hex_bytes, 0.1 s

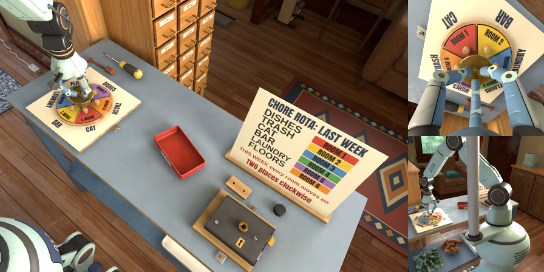R -337 653 590, 1 100 -1, -79 1 61, 17, tips 0 -17 146, 14 9 146, -13 7 145. Base. Camera 724, 7 83 56, 100 -8 0

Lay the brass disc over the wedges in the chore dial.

802808812800800800FCC800800800800800800800800800800800800
